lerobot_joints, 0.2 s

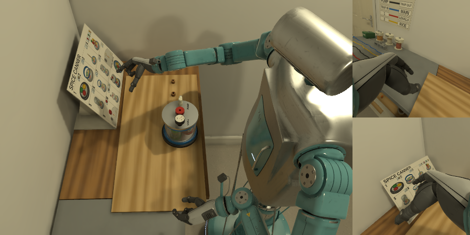R joints 28 42 -25 112 6 -69 116, 585 -301 279, 71 41 -57, 50 -87 0, 72, tips 15 -12 123, 16 106 124, 6 44 74. L joints 21 51 -76 134 -33 -80 156, 376 162 150, 62 -53 -57, -65 -76 0, 20, tips 15 -23 124, 15 -71 125, 7 -43 74. Torso joints 438. Base. Camera 385 593 1180, 0 -62 -79, -100 1 -1
{"right_j1.pos": 28.3, "right_j2.pos": 41.8, "right_j3.pos": -25.2, "right_j4.pos": 112.3, "right_j5.pos": 5.9, "right_j6.pos": -68.5, "right_j7.pos": 115.8, "right_grip.pos": 75, "right_thumb_x.pos": 14.8, "right_thumb_y.pos": -12.4, "right_thumb_z.pos": 122.9, "right_index_x.pos": 15.6, "right_index_y.pos": 105.7, "right_index_z.pos": 123.7, "right_middle_x.pos": 6.4, "right_middle_y.pos": 43.9, "right_middle_z.pos": 74.1, "left_j1.pos": 21.1, "left_j2.pos": 51.2, "left_j3.pos": -75.8, "left_j4.pos": 133.5, "left_j5.pos": -33.4, "left_j6.pos": -80.1, "left_j7.pos": 155.6, "left_grip.pos": 20, "left_thumb_x.pos": 15.2, "left_thumb_y.pos": -22.7, "left_thumb_z.pos": 124.0, "left_index_x.pos": 15.1, "left_index_y.pos": -71.4, "left_index_z.pos": 124.9, "left_middle_x.pos": 6.6, "left_middle_y.pos": -43.1, "left_middle_z.pos": 73.8, "t1.pos": 437.6, "forward.pos": 0.0, "left.pos": 0.0, "turn_left.pos": 0.0}

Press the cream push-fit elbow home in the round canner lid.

{"done": true}
